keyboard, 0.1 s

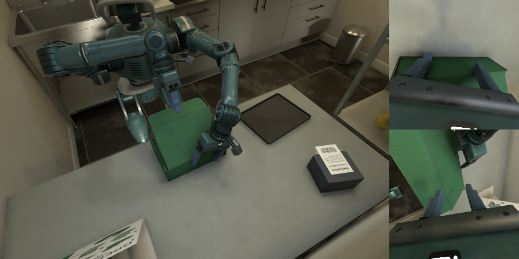R -89 502 528, 18 90 -39, 40 -43 -81, 48. L 7 689 440, -35 92 -17, -83 -39 -40, 90. Base. Camera 1542, -4 76 65, 100 5 0

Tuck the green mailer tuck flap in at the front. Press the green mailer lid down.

R> a4 f12 w9 L> d2
